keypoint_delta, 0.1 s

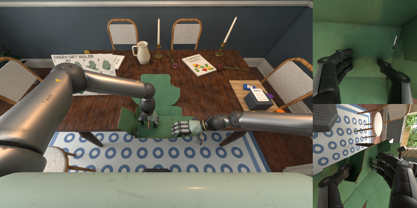R 122 664 265, -82 57 1, -57 -82 0, 61, tips 0 -41 145, 23 38 147, 0 38 147, -23 38 147. L -50 716 344, -3 100 0, -100 -3 3, 60, tips 0 39 145, 23 -38 147, 0 -38 147, -23 -38 147. Base. Head 0 55. Camera 1497, 0 82 57, 100 0 0

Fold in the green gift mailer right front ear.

R466489519497495500502503500t500501500i500500500m500500500r500500501 L503510500487497499499502499t500500500i500494502m500494501r500493501 B500500500 E500500
